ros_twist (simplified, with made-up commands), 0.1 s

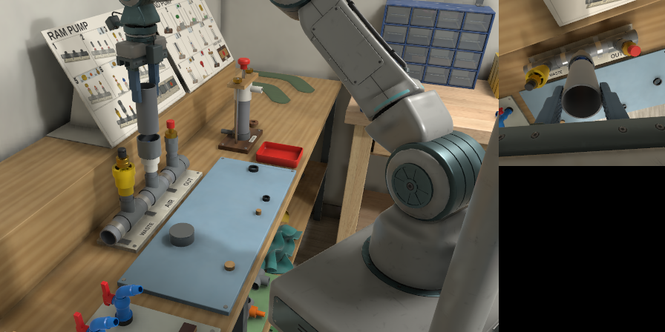R 693 134 1078, 0 0 -100, 35 -94 0, 48. Base. Camera -204 589 1433, 67 -57 -48, -64 -77 4

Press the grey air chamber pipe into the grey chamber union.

twist: {linear: {x: 0.002, y: 0.001, z: -0.072}, angular: {x: 0.00, y: 0.00, z: 0.00}}
gripper: {position: 0.038}
cmd_vel: {linear: {x: 0.000, y: 0.000}, angular: {z: 0.00}}
